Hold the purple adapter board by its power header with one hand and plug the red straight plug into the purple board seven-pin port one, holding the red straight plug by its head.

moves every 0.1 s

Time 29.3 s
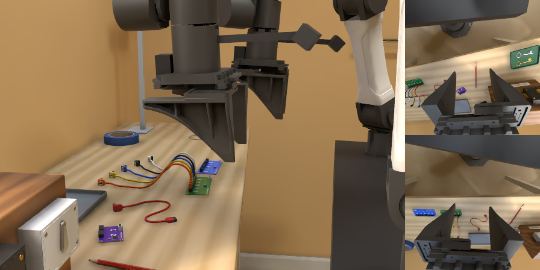C512 R536533456501600500471500404075 L509533384500600500470500405075

R500500500500500500460
R495503498500498501460
R487507496501496502460
R476513493502493504477
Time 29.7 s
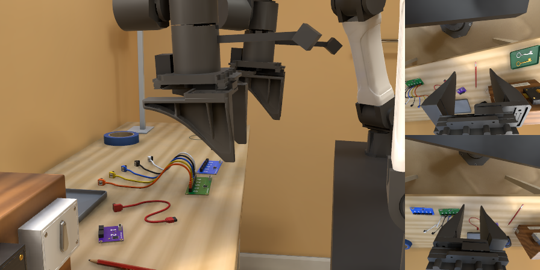C512 R533535455499600501474500403035 L509533384500600500470500405075

R467517490502490506500
R458523489502487508500
R452527489502485509500
R447532488502483510500
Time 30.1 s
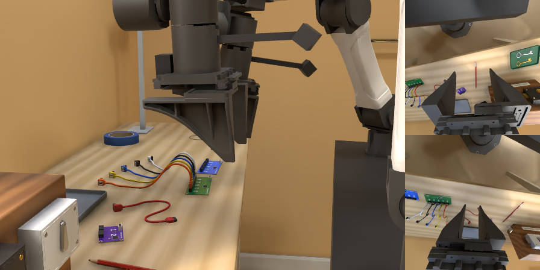C512 R518543450489599502490501400030 L509533384500600500470500405075

R444535486501482511500
R444537486500481511500
R447537486500482511500
R453536488500482511500
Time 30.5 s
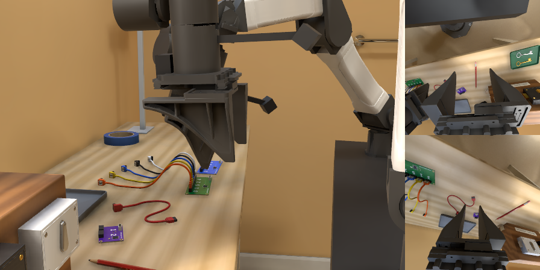C512 R498557445476597498513501401030 L509533384500600500470500405075

R460534491499483511500
R468531494499485510500
R477528496499488508500
R487523497499492505500
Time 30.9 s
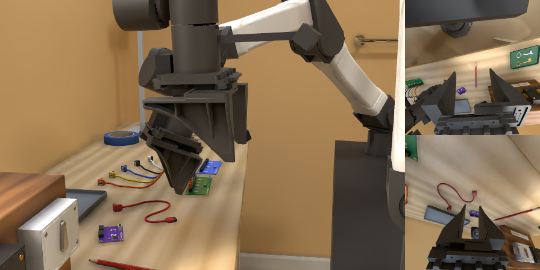C512 R487567443466593491531502405030 L509533384500600500470500405075

R494519498
R497514499
hold
hold
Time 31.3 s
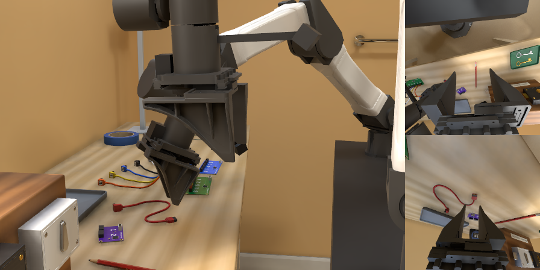C512 R486571442465593490532502405030 L509533384500600500470500405075

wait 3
R499503499499500499500
R498507498498499499500
R497510497497499499500
R497514497497499499500
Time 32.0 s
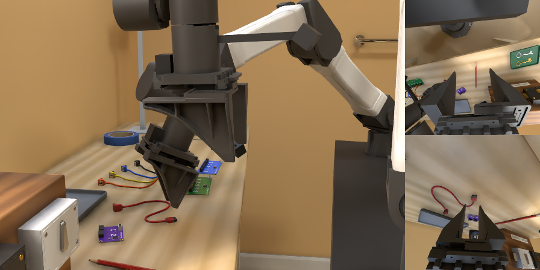C512 R486573442466593488533500405030 L509533384500600500470500405075

R498518498497499499500
R499519499
R499517499
R499511499
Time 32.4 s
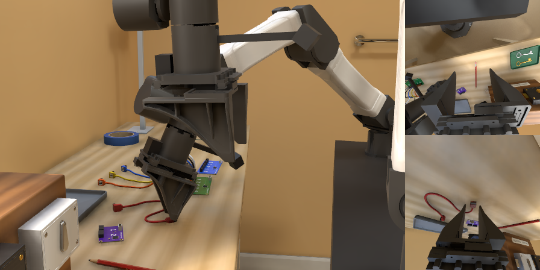C512 R485579441466593486533498406030 L509533384500600500470500405075

hold
hold
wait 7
R500499500500504500500
R500495500500509500500
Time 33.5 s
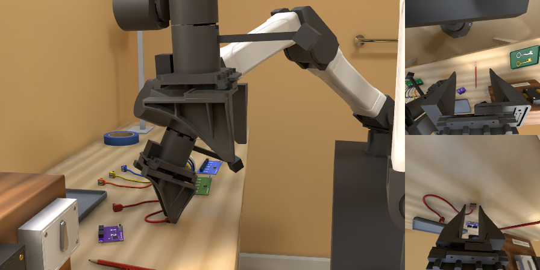C512 R485580441466593486532498405030 L509533384500600500470500405075

R499494499501515500500
R498494498501519500500
R498499497501521500500
R499505497501520500500
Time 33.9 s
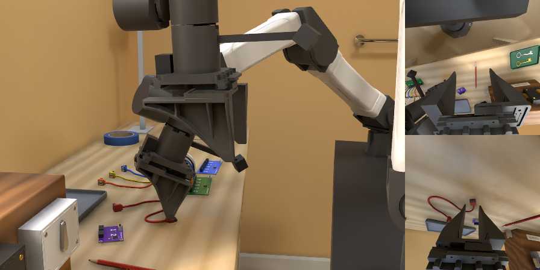C512 R484577441464593495510498401030 L509533384500600500470500405075

R500509498501514500500
R500509499
R500506500
hold
